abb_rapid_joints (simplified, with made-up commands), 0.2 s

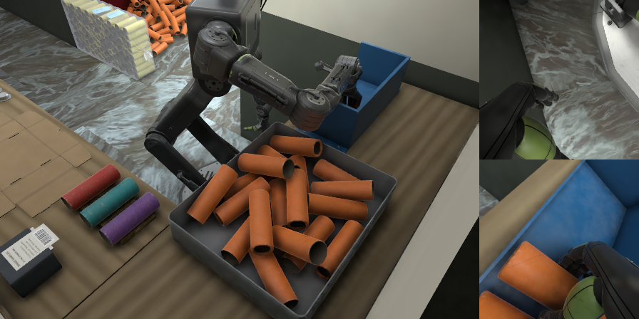R joints 73 21 -89 97 68 -69 10, 428 2 831, -8 -32 -94, 38 87 -33, 59, tips 15 9 124, 21 80 125, 4 86 125, -13 86 121, -27 88 109. L joints -7 15 -24 28 10 -24 14, 37 344 354, -68 15 -72, -74 -9 67, 96, tips 15 12 123, 21 -106 124, 4 -106 125, -13 -107 122, -28 -104 102. Torso joints 401. Base. Camera 360 -1117 1685, -19 68 -71, 97 26 -1
T_ROB_R: MoveAbsJ [73.3,20.5,-89.3,96.7,67.9,-69.4,9.7], v10, fine, tool0;
T_ROB_R: g_MoveTo 59.2;
T_ROB_R: Set_thumb [15.3,8.5,124.4];
T_ROB_R: Set_index [20.7,79.9,125.2];
T_ROB_R: Set_middle [3.9,85.5,124.7];
T_ROB_R: Set_ring [-12.7,86.5,121.5];
T_ROB_R: Set_little [-27.4,88.4,109.4];
T_ROB_L: MoveAbsJ [-7.2,15.4,-24.3,27.6,10.4,-24.4,14.4], v10, fine, tool0;
T_ROB_L: g_MoveTo 96.0;
T_ROB_L: Set_thumb [15.1,12.0,123.1];
T_ROB_L: Set_index [21.1,-105.7,124.2];
T_ROB_L: Set_middle [4.0,-106.2,125.3];
T_ROB_L: Set_ring [-12.5,-106.9,121.5];
T_ROB_L: Set_little [-28.1,-104.4,102.2];
Set_torso [401.2];
Set_base [0.0,0.0,0.0];

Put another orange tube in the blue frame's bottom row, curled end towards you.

T_ROB_R: MoveAbsJ [73.2,20.4,-89.7,96.3,67.7,-69.8,9.7], v20, fine, tool0;
T_ROB_R: g_MoveTo 73.7;
T_ROB_R: Set_thumb [15.2,4.7,124.3];
T_ROB_R: Set_index [20.2,98.0,124.1];
T_ROB_R: Set_middle [3.9,90.2,125.0];
T_ROB_R: Set_ring [-12.6,86.7,121.5];
T_ROB_L: MoveAbsJ [-7.2,15.4,-24.3,27.8,10.5,-24.6,14.4], v10, fine, tool0;
T_ROB_L: Set_thumb [15.0,12.0,123.1];
